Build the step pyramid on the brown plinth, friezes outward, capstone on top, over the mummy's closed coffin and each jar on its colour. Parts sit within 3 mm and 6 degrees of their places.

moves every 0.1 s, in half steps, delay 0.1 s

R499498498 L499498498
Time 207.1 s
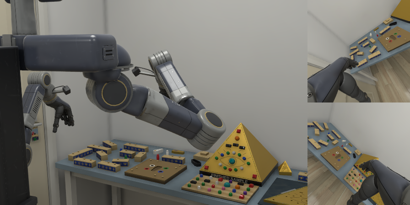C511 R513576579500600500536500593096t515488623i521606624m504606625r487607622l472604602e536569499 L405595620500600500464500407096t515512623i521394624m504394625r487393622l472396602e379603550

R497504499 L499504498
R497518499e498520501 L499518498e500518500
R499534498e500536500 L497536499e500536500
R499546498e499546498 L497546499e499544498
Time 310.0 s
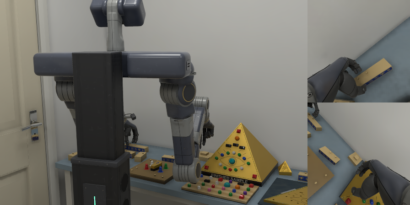C511 R553626650500600500530500595041t515519625i523574625m507574625r490540566l479539560e530626570 L467648737500600500445500416044t515483625i524424625m506424625r490460566l478461559e427610644

L499510498
hold
hold
hold
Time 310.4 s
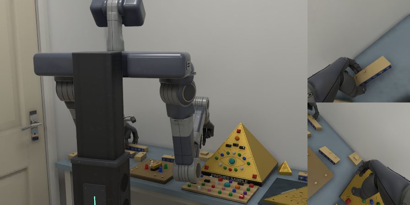C511 R553626650500600500530500595041t515519625i523574625m507574625r490540566l479539560e530626570 L467651737500600500445500416044t515483625i524424626m506424625r490460566l478461559e427610643

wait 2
Lt500493500i500505500m500505500
hold
Lt500493500i500506500m500505500
Lt500494500i500506500m500505500
Lt500497499i500501500m500501500
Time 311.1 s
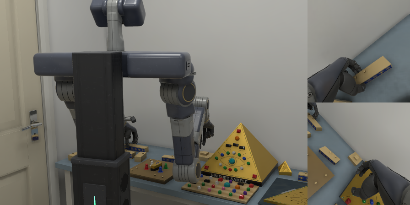C511 R553626650500600500530500595041t515519625i523574625m507574625r490540566l479539560e530626570 L467651737500600500445500416033t515477625i524429626m506429626r490460566l478461559e427610643

Lt501486496i499505498m500505498r500499499l501500499
Lt502475492i498511497m500510496r500500497l501500497
Lt503470490i498515496m500514495
L499494498t503470489i498516495m499515494r500500497l501500497
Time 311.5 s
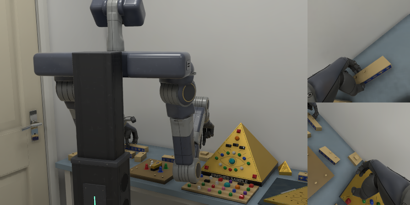C511 R553626650500600500530500595041t515519625i523574625m507574625r490540566l479539560e530626570 L467651737500600500445500416030t515474624i524430625m506430625r490460564l479461557e427610643

L499486498t503470489i498517495m499516494r500500497
L499468498r500500497l500499498
L499446498r500500497l500500498
L502440493501504502500
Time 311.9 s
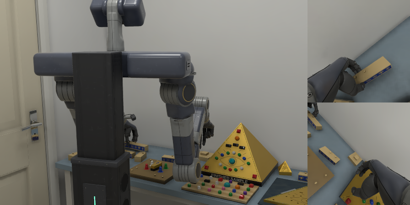C511 R553626650500600500530500595041t515519625i523574625m507574625r490540566l479539560e530626570 L467647737500600500445500416029t515474624i523430625m506430625r491460560l479460554e427610644

L505450484501512502500i499516496m500515495r500499497l500499498
L513468464500524500500t503471490l500499498
L520486442499536498500
L528498421499550498500t503473491i498515496m499514495r499499499l500499499
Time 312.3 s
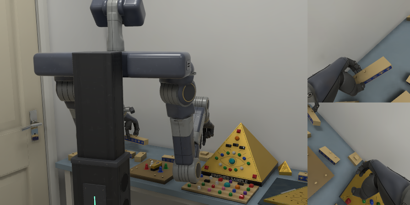C511 R553626650500600500530500595041t515519625i523574625m507574625r490540566l479539560e530626570 L469638731500600501435500424029t515474624i524430625m507430625r491459557l479460552e427610644

L535498405500564500500t503474491i498514496m499513495
L540498395498572501500t503475492i498513496r499499499l500499499
L543500390498574501500t503476493i498513497m500512496r500498499
L542500388498574501500
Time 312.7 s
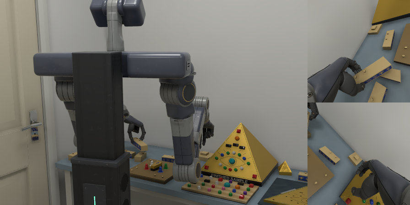C511 R553626650500600500530500595041t515519625i523574625m507574625r490540566l479539559e530626570 L477638711500600501407500464029t515475624i524430625m506430625r490458556l478458551e425614639

L541498386497574499500
L542500388497574499500i498512497
L541500393498572501500
L535504405498564501500e505500502
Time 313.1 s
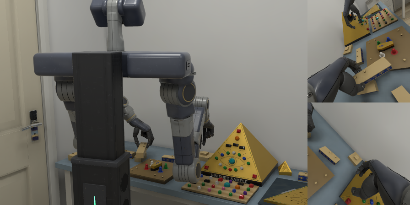C511 R553626650500600500530500595041t515519625i523574625m507574625r490540566l479539560e530626570 L487638687500600500402500518030t515475624i524430626m507430625r490457556l478458551e426616635

L528514423498552501500
L520522447498536501500
L510526469498520501500
L504522486497508499500
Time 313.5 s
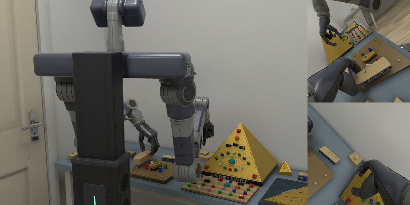C511 R553626650500600500530500595041t515519625i523574625m507574625r490540566l479539560e530626570 L492641672499600500414499551030t515475624i524430626m507430625r490457556l478458551e427617634

L502514493
L499506496500500500500
hold
hold
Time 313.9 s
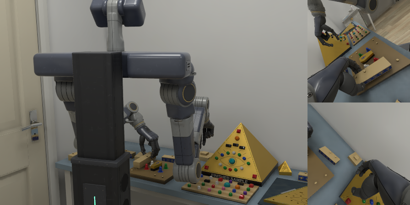C511 R553626650500600500530500595041t515519625i523574625m507574625r490540566l479539560e530626570 L493644671500600500415500552030t515475624i524430626m507430625r490457556l478458551e427617633

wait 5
L501500496
L502500493500498500500
L502500493498496501500
L500500494
L499506496
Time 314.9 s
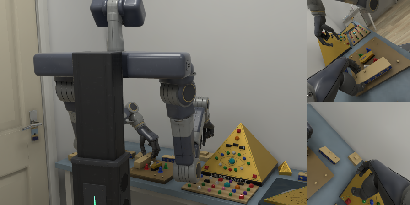C511 R553626650500600500530500595041t515519625i523574625m507574625r490540566l479539560e530626570 L493644670499600499414500551030t515475624i524430626m507430625r490457556l478458551e427618632

L499510498
L499510498
L499508498
L497506499
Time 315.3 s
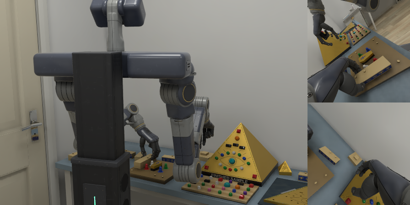C511 R553626650500600500530500595041t515519625i523574625m507574625r490540566l479539560e530626570 L493646670500600499414500551030t515475624i524430626m507430625r490457556l478458551e427618632

hold
hold
hold
hold
L497496497502500499500
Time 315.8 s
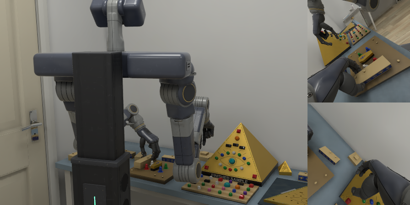C511 R553626650500600500530500595041t515519625i523574625m507574625r490540566l479539560e530626570 L493646670500600499414500551030t515475624i524430625m507430625r490457556l478458551e427618632

L499490496504500499500
L499488496505502496500
L499490496507502496500
hold
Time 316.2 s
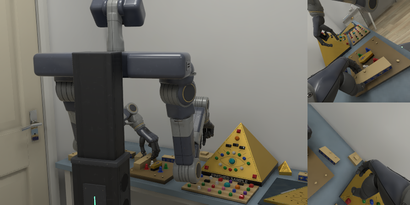C511 R553626650500600500530500595041t515519625i523574625m507574625r490540566l479539559e530626570 L493645670501600501414501552030t515475624i524430626m507430625r490457556l478458551e426619631

L499496498
hold
hold
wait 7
L501500502494500502500
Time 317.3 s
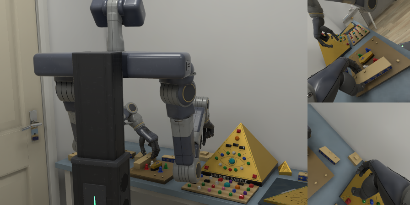C511 R553626650500600500530500595041t515519625i523574625m507574625r490540566l479539560e530626570 L493645670502600503414500552030t515475624i524430626m507430625r490457556l478458551e426619630

L501502504491498503500
L501502502
L499502503
L498502501
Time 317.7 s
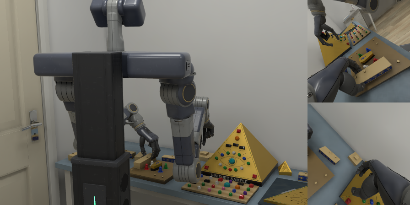C511 R553626650500600500530500595041t515519625i523574625m507574625r490540566l479539560e530626570 L493645670500600498414501551030t515475625i524430626m507430625r490457556l478458551e427618632

L499500496
hold
L501500496
hold
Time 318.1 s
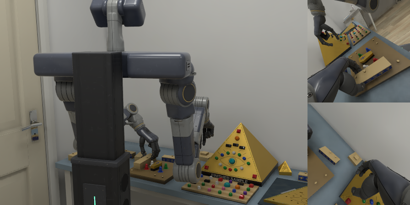C511 R553626650500600500530500595041t515519625i523574625m507574625r490540566l479539560e530626570 L493646670501600499414501551030t515475624i524430626m507430625r490457556l478458551e426618632

L501500497
L502500499
L501498502
L499498503
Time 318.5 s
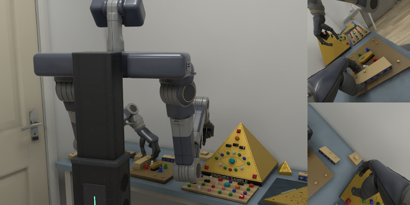C511 R553626650500600500530500595041t515519625i523574625m507574625r490540566l479539560e530626570 L493646670500600499414501551030t515475624i524430626m507430625r490457556l478458551e427618632

hold
L500502500
L499506498
hold
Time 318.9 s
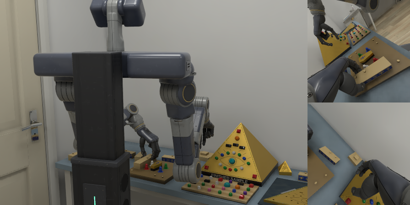C511 R553626650500600500530500595041t515519625i523574625m507574625r490540566l479539560e530626570 L493646670500600498414501551030t515475625i524430626m507430625r490457556l478458551e427618632

L499502498
hold
L499500498
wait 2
Lt502488497i500506499m499506498
Lt499500500i500501500m500501500
Lt500501500i500498500m500499500
Lt500502500i499497500m500497500
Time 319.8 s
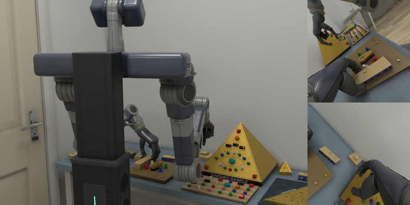C511 R553626650500600500530500595041t515519625i523574625m507574625r490540566l479539560e530626570 L493647670501600499414501551032t515477625i524430626m507430625r490457556l478458551e426618631

Lt500503500i500496500m500496500
Lt500505500i500496500m500495500r500501502l500501501
Lm500498500r500503503l501502505
Lt500502500i500499500r500501505l500501504
